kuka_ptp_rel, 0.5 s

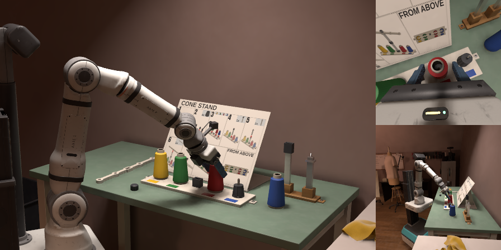R joints 4 3 122 29 22 -42, 576 3 85, 59 14 -80, 23 -97 0, 70. Torso joints 297. Base. Camera -238 -1540 655, 41 89 -23, 91 -42 1

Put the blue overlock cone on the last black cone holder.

PTP_REL {A1 4.86, A2 -4.96, A3 -6.34, A4 -7.60, A5 9.75, A6 8.51}
